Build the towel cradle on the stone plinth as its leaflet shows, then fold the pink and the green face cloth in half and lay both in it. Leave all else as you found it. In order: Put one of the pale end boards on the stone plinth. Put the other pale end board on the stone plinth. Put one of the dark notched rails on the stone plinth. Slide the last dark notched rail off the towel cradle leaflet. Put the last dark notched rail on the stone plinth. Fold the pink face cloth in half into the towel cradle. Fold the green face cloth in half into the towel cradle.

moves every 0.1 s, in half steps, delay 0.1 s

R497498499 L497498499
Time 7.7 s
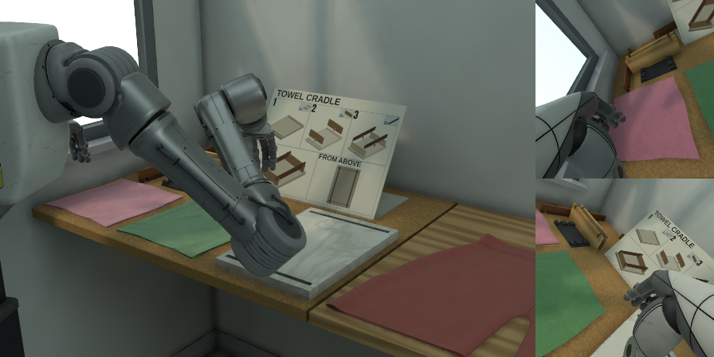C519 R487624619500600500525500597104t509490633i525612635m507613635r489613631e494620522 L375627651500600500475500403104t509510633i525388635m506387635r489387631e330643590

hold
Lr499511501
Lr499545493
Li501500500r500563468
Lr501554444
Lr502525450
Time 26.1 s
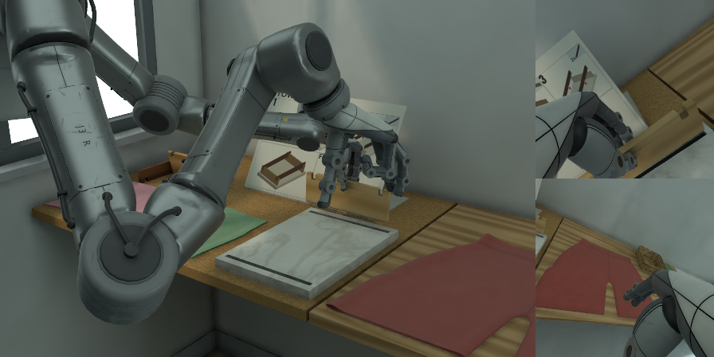C519 R528585485500600500592500540104t509490633i526612635m507613635r489544572e455581419 L542636634500600500438500422005t517462634i526440635m507440635r489454560e436582617

L505520502505504502500t499485495
L503522503505504502500t499485495
L501518502504502501500t499485495
L498514501503500501500t499485495
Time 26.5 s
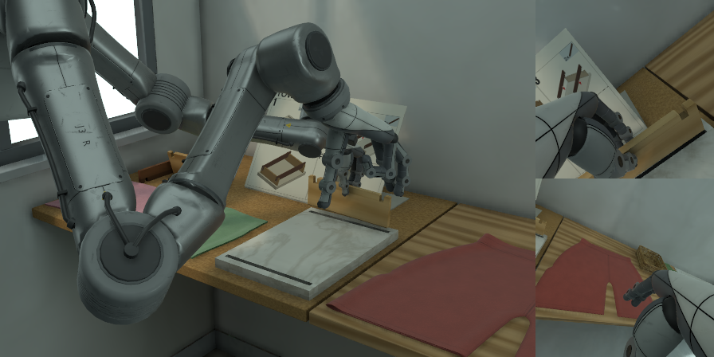C519 R528585485500600500592500540104t509490633i526612635m507613635r489544572e455581419 L543640635498600503436501423005t517462634i526440635m507440635r489454560e438581615

L497512499t499485495
L499508498t498485495
L501508497499500498500t498485495
L499508498497500497500t498485495
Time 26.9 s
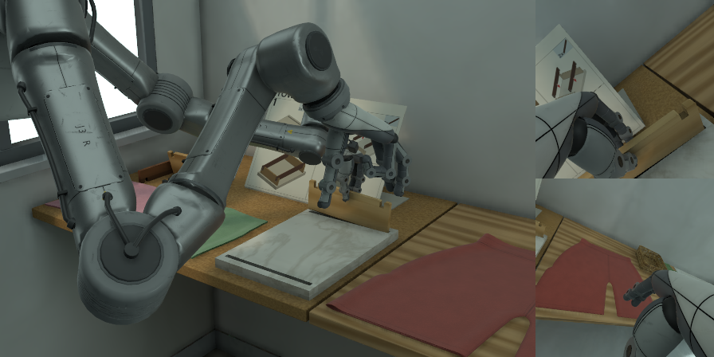C519 R528585485500600500592500540104t509490633i526612635m507613635r489544572e455581419 L543643635498600504436502423005t517462634i526440635m507440635r489454560e440581614

L494510502496500495500t498485495
L489512506495500493500t498485495
L489510506495500493500t498485495
Lt498485495
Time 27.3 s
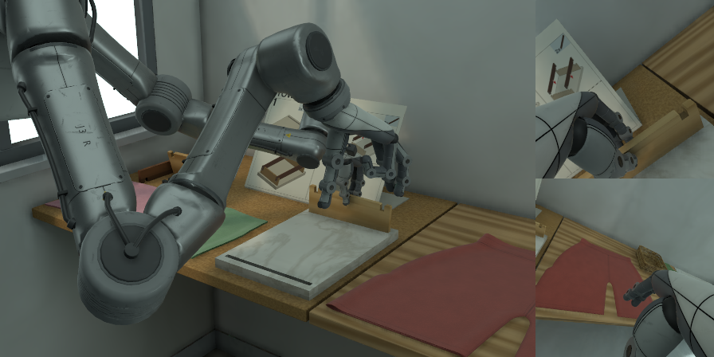C519 R528585485500600500592500540104t509490633i526612635m507613635r489544572e455582419 L543646635501600501436502423005t517462634i526440635m507440635r489454560e437583615

L496500501t498485495
Lt498485495
Lt498485495m500508497
Lt498485495
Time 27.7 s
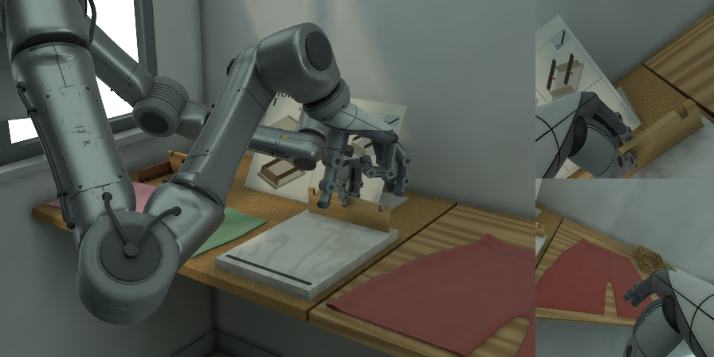C519 R528585485500600500592500540104t509490633i526612635m507613635r489544572e455581419 L543646635502600500436502423005t517462634i526440635m507441635r489454560e437583615

Lt498485495
Lt498489496i498506497m499506497
Lt499496499i499502499m500502499
Lt500501500i500499500m500499500
hold
Li500499500m500499500
Lt500501500i500499500m500499500
Lt500503500i500497500m500497500
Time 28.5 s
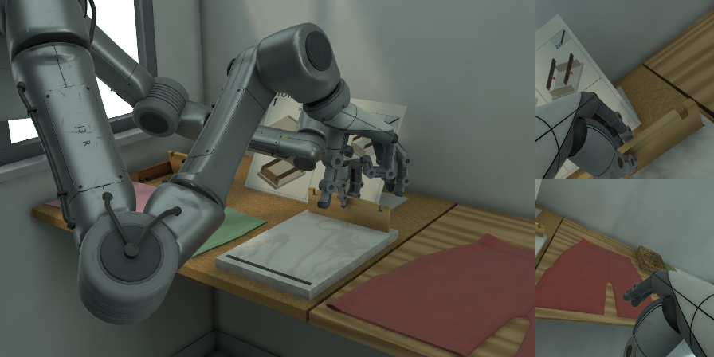C519 R528585485500600500592500540104t509490633i526612635m507613635r489544572e455582419 L543647635502600500436502423009t516464634i526438635m507439635r489454560e437583615

Lt499507500i500492500m500492500r500501503
Lt499505500r500501506
Lr500501506
L498492501t500499500r500501506
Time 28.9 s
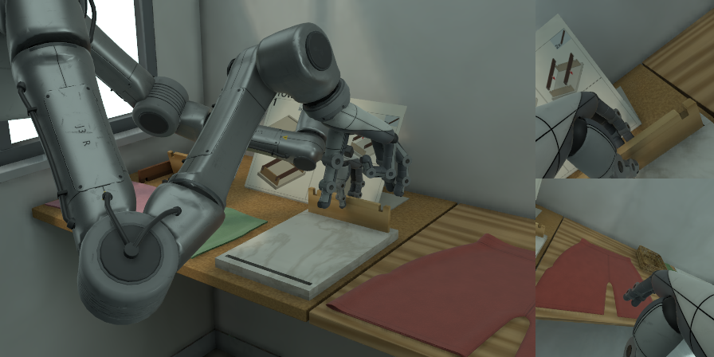C519 R528585485500600500592500540104t509490633i526612635m507613635r489544572e455581419 L543647635502600500436502423022t515469634i526431635m507431635r489455565e437583615

L496470501r500501505
L491446505t500500501i500499500m499499500r500502504
L469440526t500501500
L446446549m500499500e451514554
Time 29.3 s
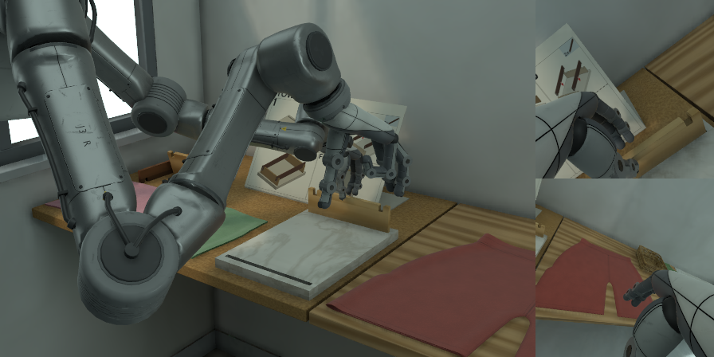C519 R528585485500600500592500540104t509490633i526612635m507613635r489544572e455581419 L541638637503600500436502423023t515469635i526430635m507430636r489457571e434584619

L424468568e435518562
L415488575
L411500579
L413502578
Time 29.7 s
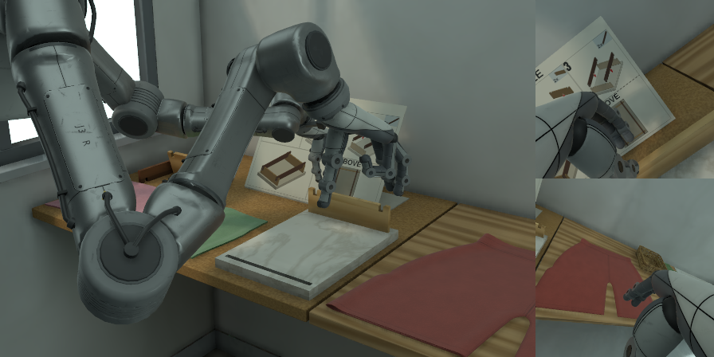C519 R528585485500600500592500540104t509490633i526612635m507613635r489544572e455582419 L525634652503600500436502423024t515470634i526430635m507430636r489457571e418589631

L413502578
L413500578499498503500e426502548
L413500578e428496547
L413500578e426494544
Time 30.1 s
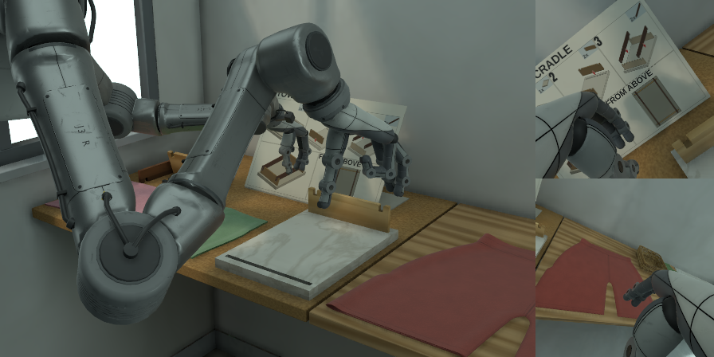C519 R528585485500600500592500540104t509490633i526612635m507613635r489544572e455582419 L508635668502600500437501423024t515470634i526430635m507430636r489457571e402590640

L413500578e427492539
L413500578e428488537
L413500576e429484534
L415500575e431482531
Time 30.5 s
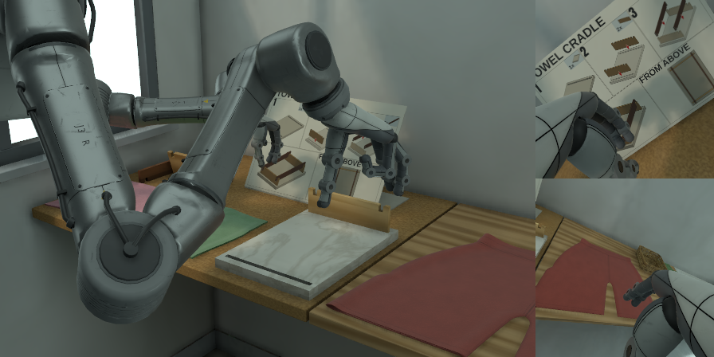C519 R528585485500600500592500540104t509490633i526612635m507613635r489544572e455581419 L490635684501600500437501423024t515470634i526430635m507430636r489457571e386588648

L415500575e434480530
L415500575e436476529
L415500575501498502500e438474529
L413500576
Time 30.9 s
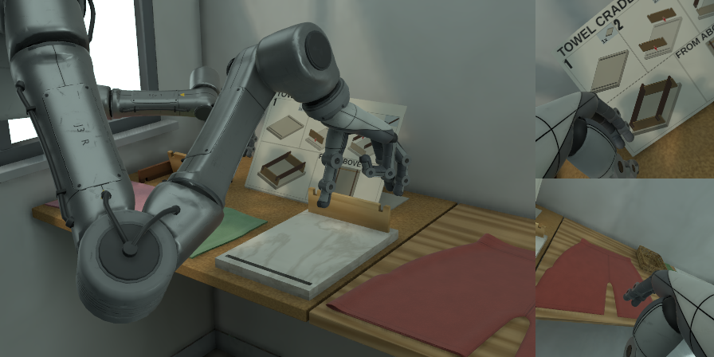C519 R528585485500600500592500540104t509490633i526612635m507613635r489544572e455582419 L473635700501600500437501422024t515470634i526430635m507430636r489457571e371583654

L415500575
L413498576
L415500575
L419500572
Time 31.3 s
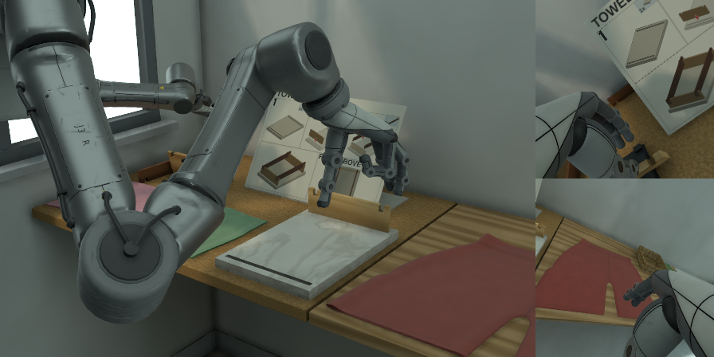C519 R528585485500600500592500540104t509490633i526612635m507613635r489544572e455582419 L456636716501600500437500422024t515470634i526430635m507430636r489457571e359577659

L434500558
L451498541
L473496520
hold
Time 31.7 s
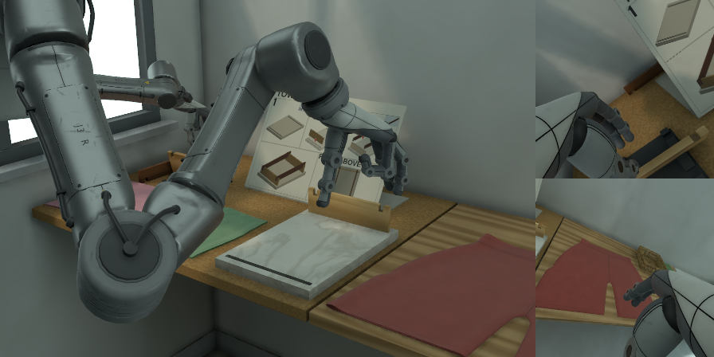C519 R527585485500600500592500540104t509490633i526612635m507613635r489544572e455582419 L446636726501600500437500422024t515470634i526430635m507430636r489457571e354572661

L497498499
L499498498
hold
hold
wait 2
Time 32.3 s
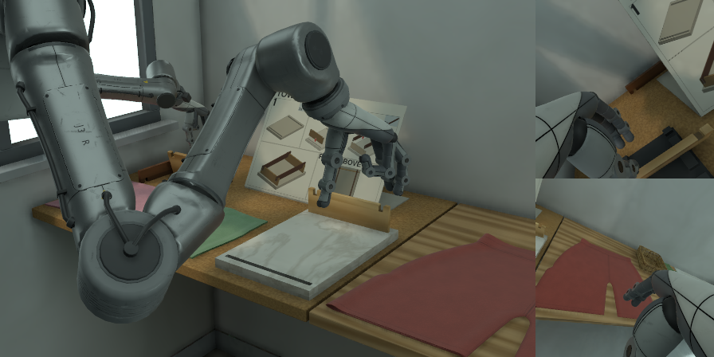C519 R528585485500600500592500540104t509490633i526612635m507613635r489544572e455582419 L445636726501600500437501422024t515470634i526430635m507430636r489457571e354572661

hold
L494500489507500495500
L489500481515500488500
L482502473522500484500
L478504470525500480500
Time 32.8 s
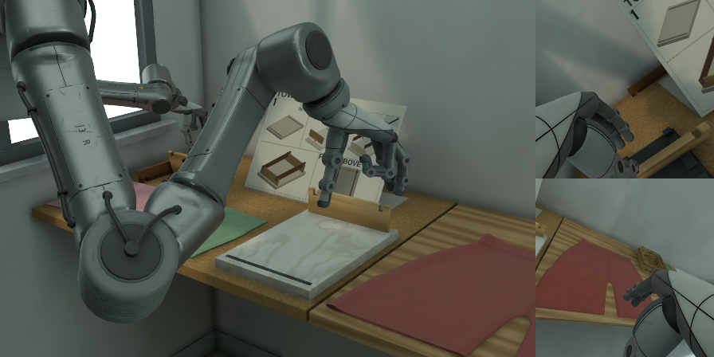C519 R528585485500600500592500540104t509490633i526612635m507613635r489544572e455582419 L444636724507599509438511423024t515470634i526430635m507430636r489457571e348577656

L480504473523500481500
L486504479518500485500
L493502488
hold
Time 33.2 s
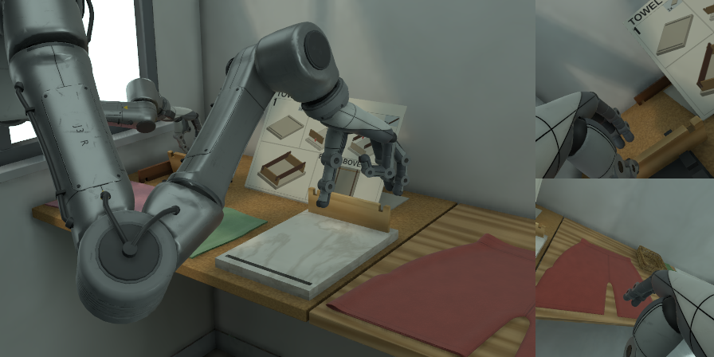C519 R527585485500600500592500540104t509490633i526612635m507613635r489544572e455582419 L441637720517596521440527425024t515470634i526430635m507430636r489457571e343585645

L498498501502500499500
hold
L497498499
L499500498
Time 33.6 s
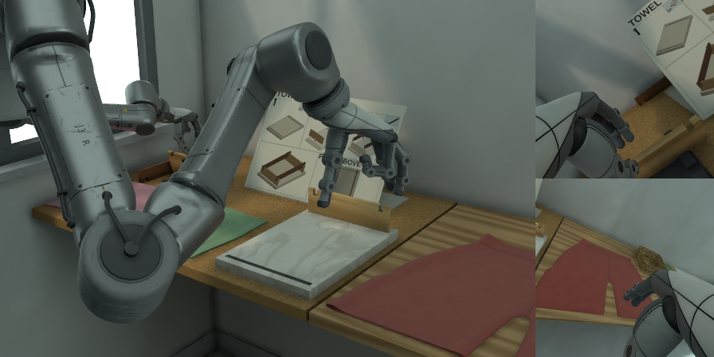C519 R528585485500600500592500540104t509490633i526612635m507613635r489544572e455582419 L441637720517596521440527425024t515470634i526430635m507430636r489457571e343585644

L509512507
L517526517501500497500e533508503
L514538514e533514497
L504544505e526518489
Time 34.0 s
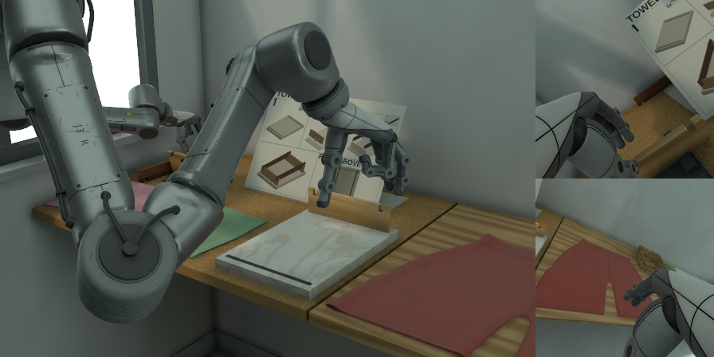C519 R528585485500600500592500540104t509490633i526612635m507613635r489544572e455581419 L444642723518596522440528425024t515470634i526430635m507430636r489457571e348587644

L499544498
L497536497
L497522497
hold
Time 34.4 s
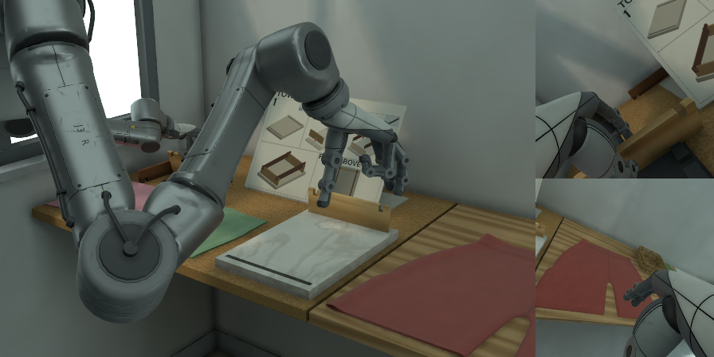C519 R527585485500600500592500540104t509490633i526612635m507613635r489544572e455582419 L444650723518596522440528425024t515470634i526430635m507430636r489457571e351590642

hold
hold
Lt500497500i500503500m500504500
Lt501495500i500504500m500506500
Li500504500
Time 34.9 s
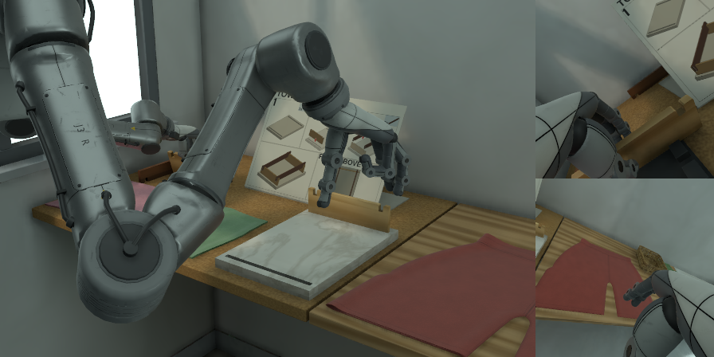C519 R528585485500600500592500540104t509490633i526612635m507613635r489544572e455582419 L444650723518596522440528425019t516467634i526432635m507433636r489457571e351590641

Lt501496500i500504500m500506499
Lt500497500i500504500m500506499
Lt500497500i500504500m500505500
Lt501497500i500505500m500499500
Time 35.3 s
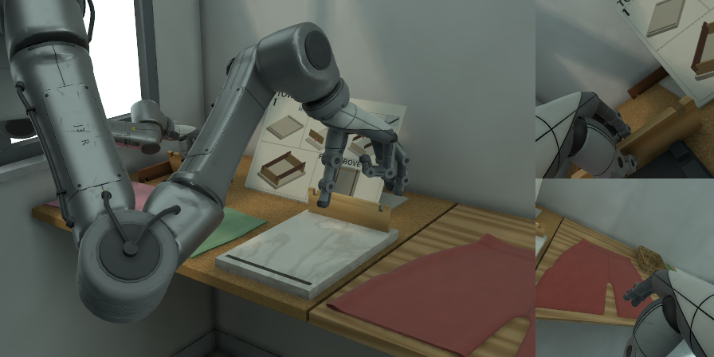C519 R528585485500600500592500540104t509490633i526612635m507613635r489544572e455581419 L444650723518596522440528425009t516463634i526437635m507438636r489457571e351590641

Lt501497500i500505500
Lt500498500i499500500
Lt500495498i499503498m499506498
Lt501489496i498507497m499509497r500499497
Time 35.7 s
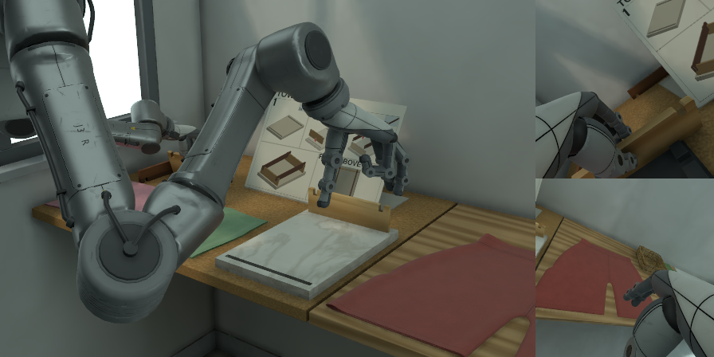C519 R528585485500600500592500540104t509490633i526612635m507613635r489544572e455582419 L444650723518596522440528425008t517461634i525437636m507437635r489457571e351590641

Lt501485494i498510496m499511496r500500497
Lt501485495m500509497r500500497
Lt501486495i499508497r500500497
Lt501486495r500500497
Lt501485495m499508496r500499497
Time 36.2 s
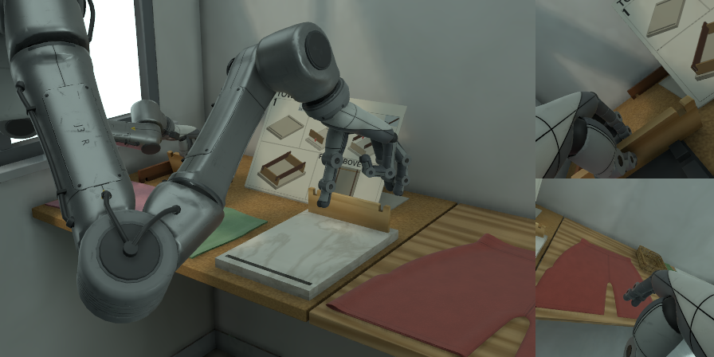C519 R528585485500600500592500540104t509490633i526612635m507613635r489544572e455582419 L444650723518596522440528425005t517460634i525439635m508439635r489456566e351590641

Lt501485495r500499497
L499484498t501485495r500499497
L499458498t501486495r500499497
L505438479t501485495
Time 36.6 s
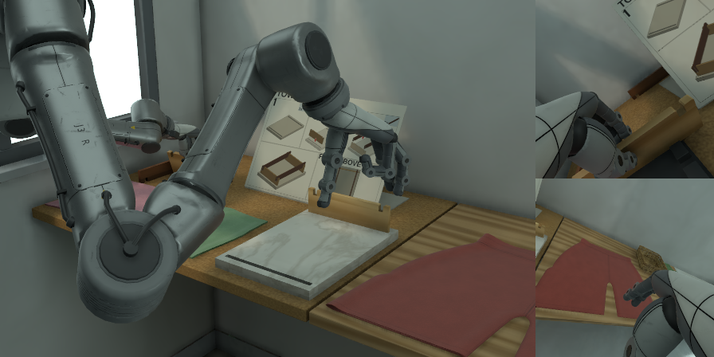C519 R528585485500600500592500540104t509490633i526612635m507613635r489544572e455582419 L444646723518596522440528425005t517460634i526439635m507439635r489455562e350589642

L515438448499500503500t501485495r500499498
L527454416495500504500t500485495r500498499
L535474398495500504500t500485495e499518475
L537492391495500504500t500485495e509526465
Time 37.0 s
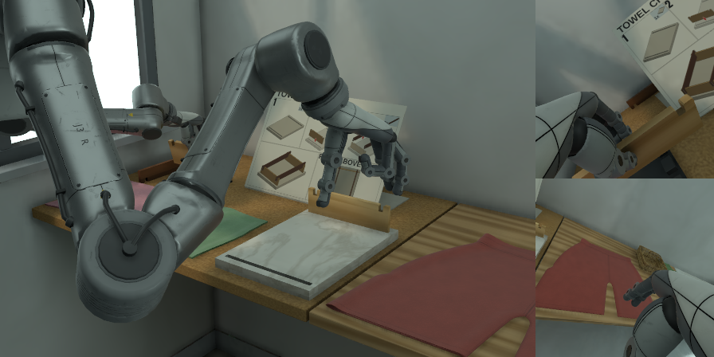C519 R527585485500600500592500540104t509490633i526612635m507613635r489544572e455582419 L449637708516597520440526425005t517460634i526439635m507439635r489453560e346590640

L537498391495500504500t500485495e515530460
L539500390495500504500t500485495e521530458
L539500390495500504500t500485495e526532459
R497498499 L538498388495500504500t500485495e529532456
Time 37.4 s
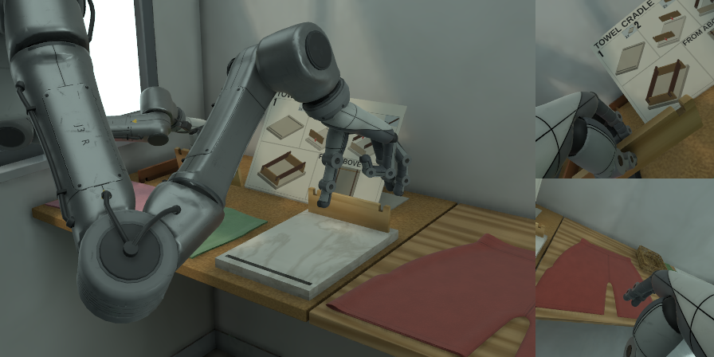C519 R528585485500600500592500540104t509490633i526612635m507613635r489544572e455581419 L456637686513598517439522423005t517460634i526439635m507439635r489453560e350596631

L537498389495500504500t500485495e532530454
L537498391495500504500t500485495
L537500391493502505500t500485494
L537498391493502505500t500485494
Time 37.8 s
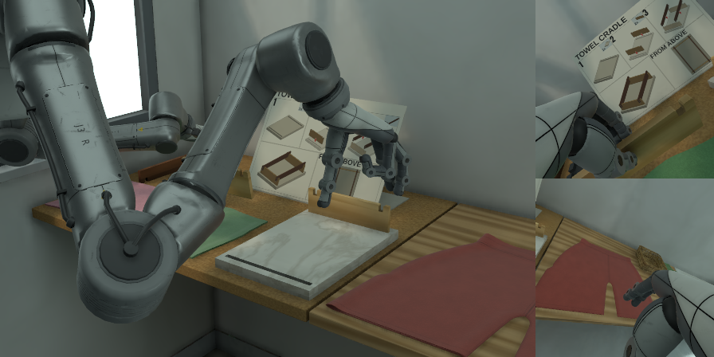C519 R528585485500600500592500540104t509490633i526612635m507613635r489544572e455581419 L463637663511598514439517423005t517460634i526439635m507439635r489453560e356602620

L537498391495500504500t500485495e542524451
L537498391495500504500t500486495
L535500392495500504500t500486495
L535500392495500504500t500485495
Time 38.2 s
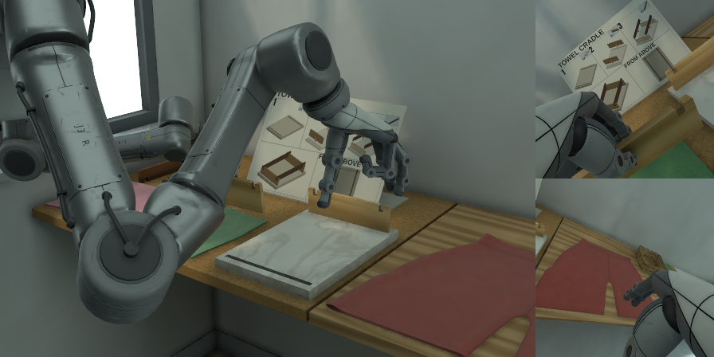C519 R528585485500600500592500540104t509490633i526612635m507613635r489544572e455581419 L471638640508599511438513422005t517460634i526439635m507439635r489453560e365607609

L537498391494500502500t500485495e547510464
L537498391492502503500t500485495e548502504
L534500394493502505500t500485495e552498515
L534500394493500505500t500485495i499507498e561496516
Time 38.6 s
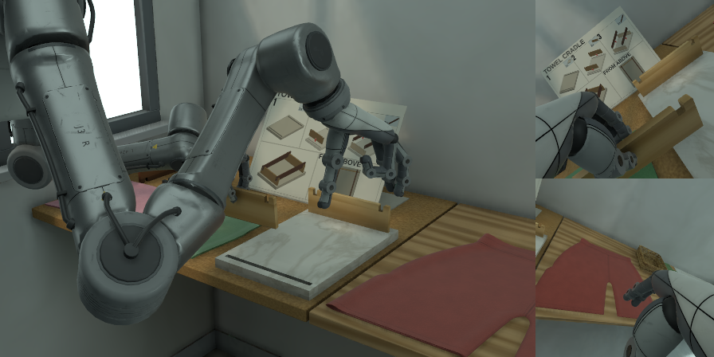C519 R528585485500600500592500540104t509490633i526612635m507613635r489544572e455582419 L478638617506600507438509422005t517460634i526439635m507439635r489453560e374608605

L536498393493500505500t500486495e569494514
L536498393493500505500t500486495e570498488
L534500394493500505500t499486495e565500455
L535498392495500504500t499486495e560500436
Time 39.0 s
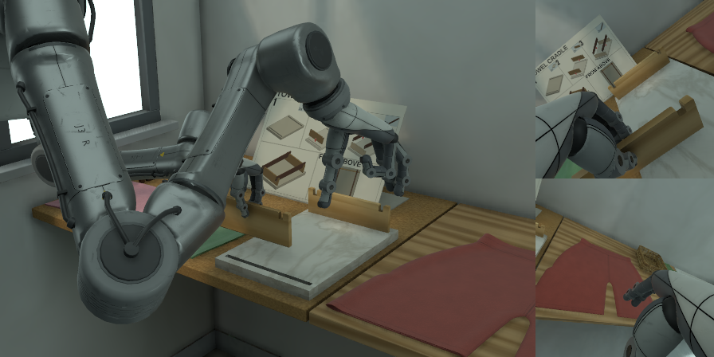C519 R528585485500600500592500540104t509490633i526612635m507613635r489544572e455582419 L486638594503600504438504422005t517460634i526439635m507439635r489453560e387608602

L534498394495502504500t499486495e557496433
L530498406494502502500t499486495i498507497e550494439
L524498430494500502500t499486495e541494462
L514498457t499486495e533494484
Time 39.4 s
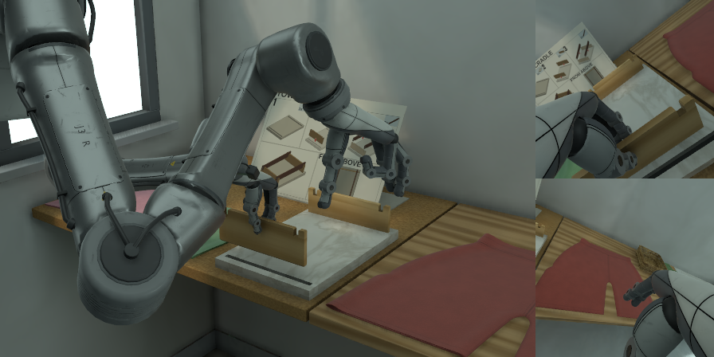C519 R528585485500600500592500540104t509490633i526612635m507613635r489544572e455582419 L492638575500600501438501422005t517460634i526439635m507439635r489453560e397607590

L505498483t499486495e518496498
L497498497t499486495
Lt499486495
Lt499486495
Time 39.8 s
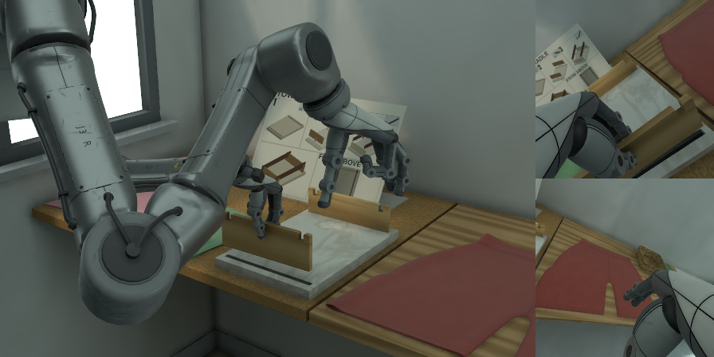C519 R528585485500600500592500540104t509490633i526612635m507613635r489544572e455582419 L493638572500600500438500422005t517460634i525439635m507439635r489453560e399607589

Lt499486495
Lt499486495
L497498503t499486495
Lt499486495m499509496
L497498503t499486495
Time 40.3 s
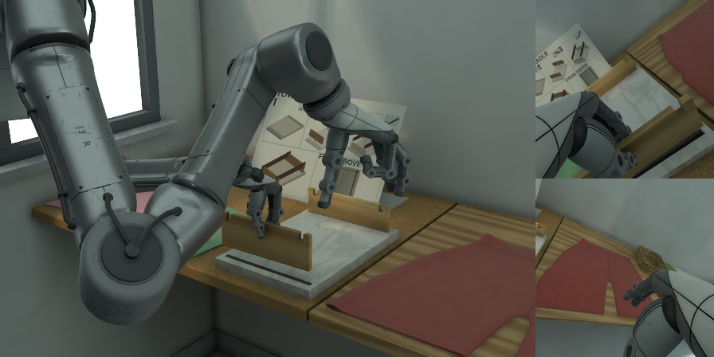C519 R528585485500600500592500540104t509490633i526612635m507613635r489544572e455582419 L493638573500600500438500422005t517460634i525439635m507439635r489453560e399607590

Lt499486495
Lt499485495m499508496
L498500501t499485495
L501512502503504503500t499485495
L503524501508506505500t499485495
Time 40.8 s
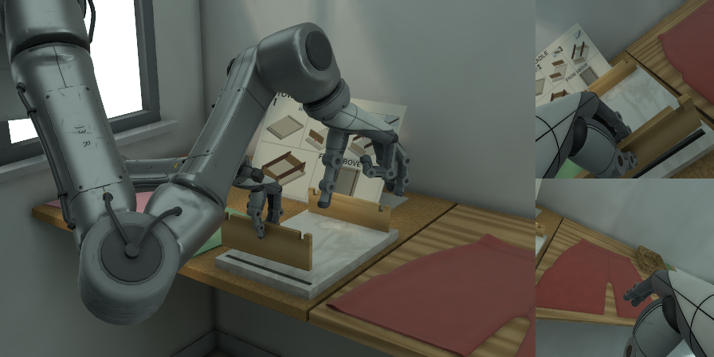C519 R528585485500600500592500540104t509490633i526612635m507613635r489544572e455582419 L493639573499600501437500422005t517461634i525439635m506440635r489453560e399607590

L503526501508506505500t498485495
L503518501503502503500t498485495
L500514500501500502500t498485495
L498512501t498485495
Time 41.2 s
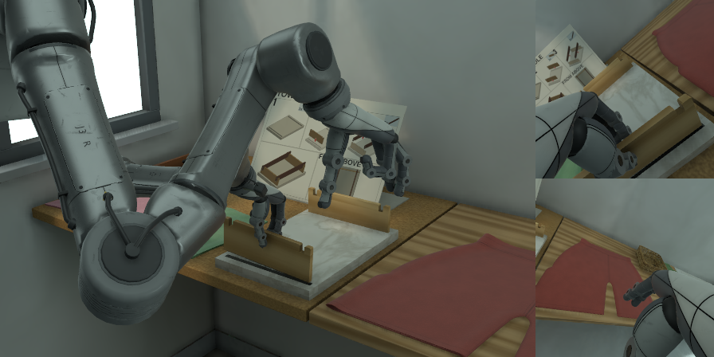C519 R528585485500600500592500540104t509490633i526612635m507613635r489544572e455582419 L494644573496600505435501424005t517461634i525439635m506440635r489453560e400606590

L499510498t498485495
L501508497t498485495
L499508498497500497500t498485495
L494510502495500493500t498485495
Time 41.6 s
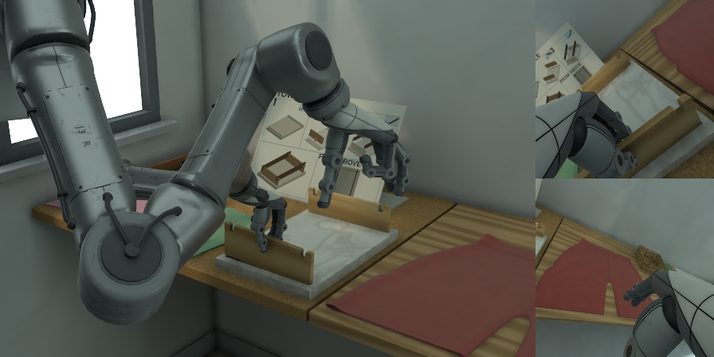C519 R528585485500600500592500540104t509490633i526612635m507613635r489544572e455582419 L494646572497600504435501424005t517461634i525439635m506440635r489453560e400606589

L491512505495500493500t498485495
L491512505495500493500t498485495
Lt498485495
Lt497485495
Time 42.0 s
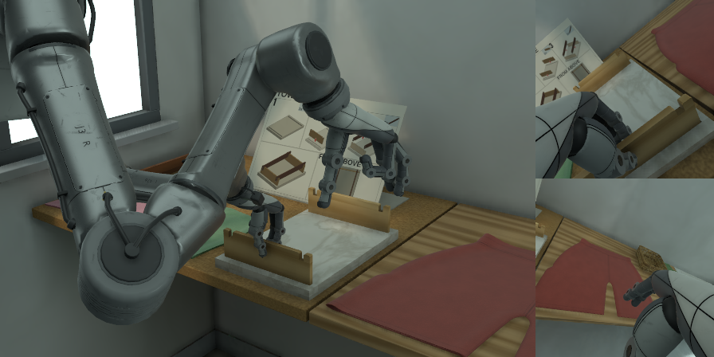C519 R528585485500600500592500540104t509490633i526612635m507613635r489544572e455582419 L493649573501600501435502424005t517461634i525439635m506440635r489453560e397607591

Lt497485495
Lt497485494
Lt497485494
Lt497485494i499506498
Lt498489496i499505498m500506497
L498500501t499496499i500502499m500502499
Lt500500501i500499500m500499500
Lt500501500
Li500499500m500499500
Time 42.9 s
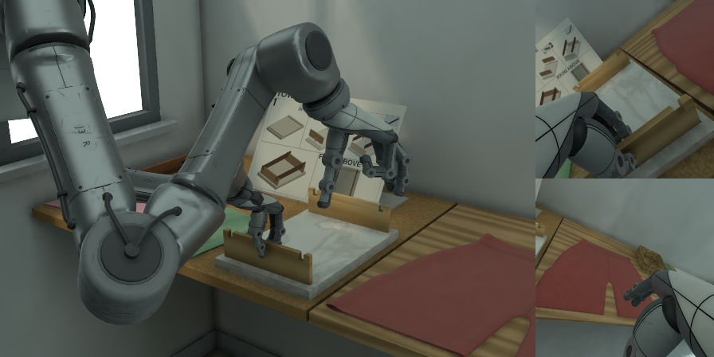C519 R528585485500600500592500540104t509490633i526612635m507613635r489544572e455582419 L493649573501600501435501424008t516463634i525438635m506438635r489453560e397607591

Lt500501499i500499500m500499500
Lt500503500i500497500m500497500
Lt499506500i500494500m500493500r500501503
Lr500503506
Lt500503500i500496500r500503507
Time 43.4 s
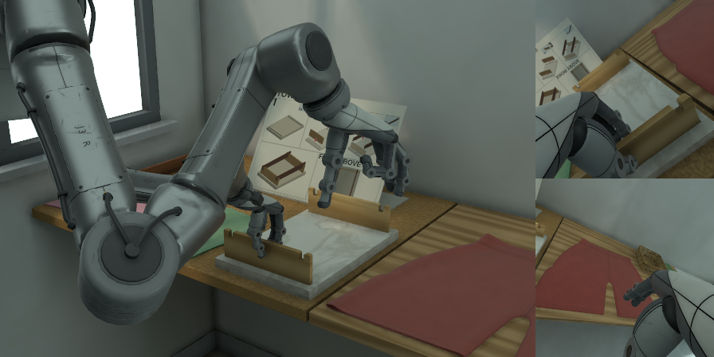C519 R528585485500600500592500540104t509490633i526612635m507613635r489544572e455582419 L494649573501600501435501424017t516467634i526433635m506433635r489454562e397607591

L496494501r500502507
L496470501
L496444508t500501500i500499500m500498500r500500503e511496507
L490430531499494498500e504498518
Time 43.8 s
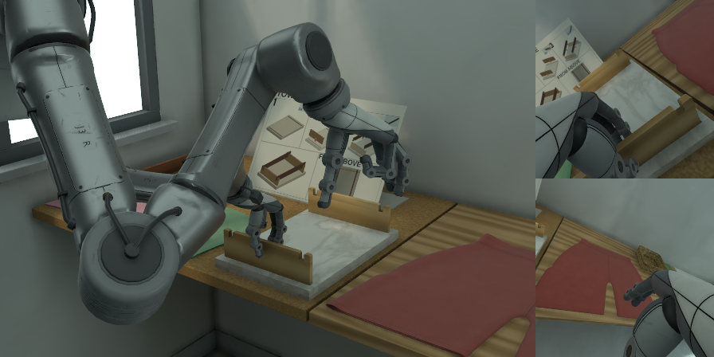C519 R528585485500600500592500540104t509490633i526612635m507613635r489544572e455581419 L493645573501600501435501424021t515468634i526431635m506431635r489456570e397607591

L478438563499486498500e492500526
L469460592499480496500e474504533
L464482607498476494500e463504539
L460494614498474494500e459504540
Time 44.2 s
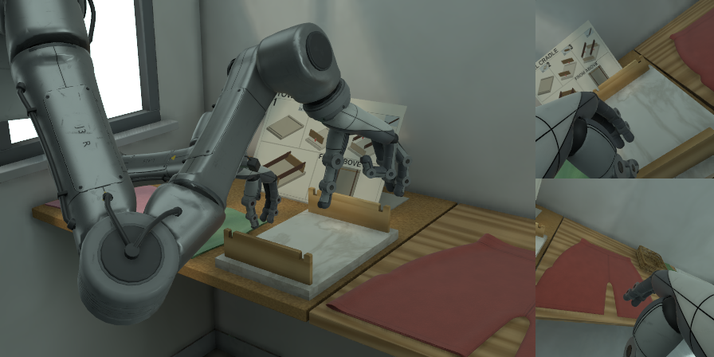C519 R528585485500600500592500540104t509490633i526612635m507613635r489544572e455582419 L489635587503600500444502417023t515469634i526430635m506429635r489456571e392608598

L460496614501474496500e461502540
L462496614501474496500e463500539
L462498612500476494500e464498536
L462498612498476494500e464496536
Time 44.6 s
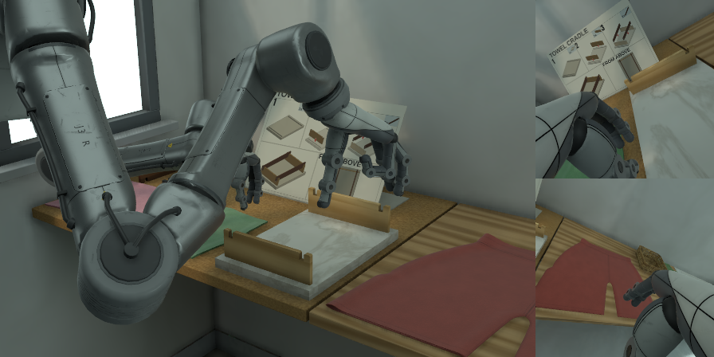C519 R528585485500600500592500540104t509490633i526612635m507613635r489544572e455582419 L482634610507600499460502409023t515469634i526430635m506429635r489456571e384608606

L462496612498474494500e471494536
L462494612500474494500e472492535
L462496612501476496500e475492532
L462496612501476496500e477492532
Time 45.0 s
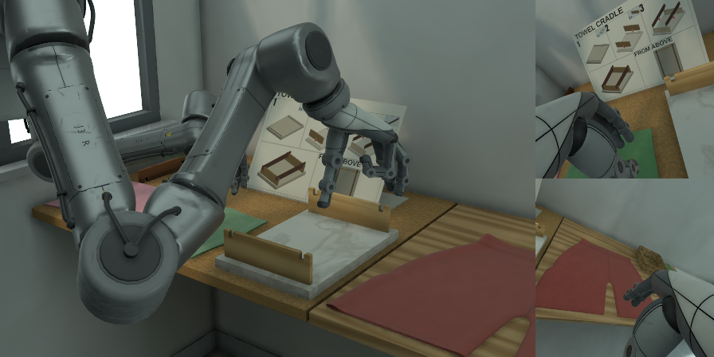C519 R528585485500600500592500540104t509490633i526612635m507613635r489544572e455581419 L475633633511599499477502403023t515469634i526430635m506429635r489456571e377606613

L462496612500474494500e480490533
L462496612500474494500e484490533
L460496612500474494500e486490533
L459498610500474494500e490490531
